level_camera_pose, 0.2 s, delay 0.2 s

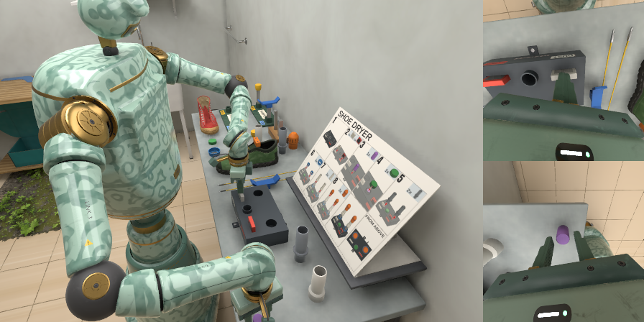R 4 721 373, 0 100 1, -90 0 -44, 40. L -37 675 803, 0 100 1, 10 -1 100, 0. Base. Camera 772, -3 57 82, 100 5 0
R501680343500600501410500456040 L491669451500600501510499600000 B500500500

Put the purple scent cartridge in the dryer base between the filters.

R501682343500600502410500456013 L491671451500600501510499600000
